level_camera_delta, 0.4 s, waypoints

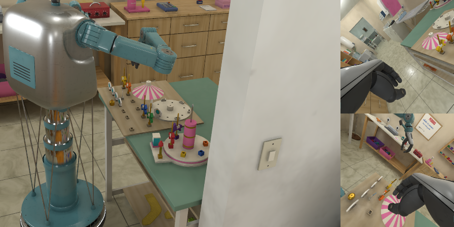R -122 855 1982, -5 100 -5, -39 3 92, 24, tips 15 27 125, 21 66 125, 4 66 125. L -384 864 2332, 3 100 3, -96 3 -29, 18, tips 15 -30 124, 21 -63 125, 4 -63 125. Base. Camera 1084, 4 50 87, 100 -7 0

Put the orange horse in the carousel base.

R493508513510462485499t500500500i500500500m500500500 L500500500500500500501t500500500i500500500m500500500 B500500500
